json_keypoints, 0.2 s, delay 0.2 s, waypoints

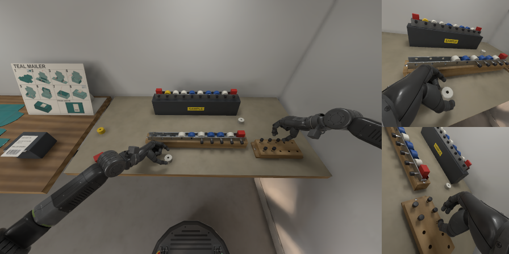R 489 -417 94, 4 -1 -100, 84 54 3, 27, tips 15 26 124, 23 68 125, 6 68 125, -10 40 66, -21 39 60. L 418 113 43, -1 -74 -67, -100 1 0, 35, tips 15 -12 125, 15 -81 125, 6 -43 74, -10 -40 66, -22 -39 60. Base. Head 0 45. Camera 91 -1 586, 68 0 -73, 0 -100 0
{"right": {"points": [484.2, -415.8, 213.4, 469.2, -429.4, 92.8, 508.7, -403.8, 94.2], "thumb": [14.9, 25.9, 124.0], "index": [23.2, 67.8, 125.3], "middle": [6.5, 68.2, 125.3], "ring": [-9.8, 40.2, 66.0], "little": [-21.0, 38.7, 59.8]}, "left": {"points": [418.9, 201.6, 123.1, 390.2, 113.0, 42.6, 445.2, 112.2, 42.7], "thumb": [14.8, -12.1, 124.5], "index": [14.7, -81.1, 125.4], "middle": [6.4, -43.2, 73.9], "ring": [-10.0, -40.2, 65.8], "little": [-21.7, -38.7, 59.8]}, "base": [0.0, 0.0, 0.000], "head": [-0.001, 0.783]}

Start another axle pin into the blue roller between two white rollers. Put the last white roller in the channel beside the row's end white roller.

{"right": {"points": [497.2, -435.6, 201.7, 474.2, -442.3, 81.8, 514.8, -419.2, 81.8], "thumb": [15.1, 26.6, 124.1], "index": [23.0, 68.6, 125.3], "middle": [6.0, 69.1, 125.3], "ring": [-9.9, 40.3, 65.7], "little": [-20.8, 38.6, 59.9]}, "left": {"points": [418.7, 201.9, 122.9, 390.1, 113.1, 42.5, 445.1, 112.4, 42.6], "thumb": [14.9, -11.7, 124.5], "index": [14.8, -80.5, 125.4], "middle": [6.4, -43.5, 73.6], "ring": [-10.1, -39.4, 64.9], "little": [-21.1, -38.9, 59.2]}, "base": [-0.4, 0.5, 0.000], "head": [-0.004, 0.778]}
